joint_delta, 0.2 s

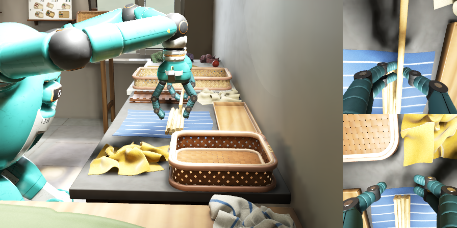R joints 121 69 -74 89 100 -96 -131, 572 -223 96, 0 0 -100, -100 1 0, 49, tips 0 -34 146, 12 33 147, -12 33 147. L joints 136 55 -98 88 -74 78 57, 588 112 66, 9 0 -100, 100 -2 9, 7, tips 0 13 145, 12 -12 147, -12 -12 146. Torso joints 329. Base. Camera 609 -1269 391, -4 96 -27, 100 4 0

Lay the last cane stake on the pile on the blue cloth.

R501501501500501499500501t500500500i500500500m500500500 L515432497465513496533493t500491496i500507498m500506498 T499 B500500500
